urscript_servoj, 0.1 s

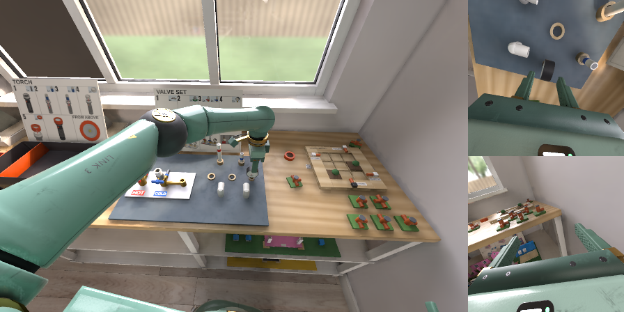R joints -47 62 -20 91 -77 -83 12, 237 -531 30, 98 -20 -7, -20 -98 -3, 110. L joints 92 -4 -110 44 126 -87 -7, 581 14 109, 0 0 -100, 98 19 0, 45. Torso joints 337. Camera 146 14 594, 69 12 -71, 18 -98 0
servoj([-0.8221, 1.0808, -0.3448, 1.5830, -1.3363, -1.4504, 0.2044]) # right
rq_move(0) # right
servoj([1.5977, -0.0624, -1.9150, 0.7625, 2.1955, -1.5154, -0.1263]) # left
rq_move(151) # left
set_torso([0.337])

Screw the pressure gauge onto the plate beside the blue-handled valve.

servoj([1.5880, -0.0674, -1.9131, 0.7477, 2.1888, -1.5115, -0.1457]) # left
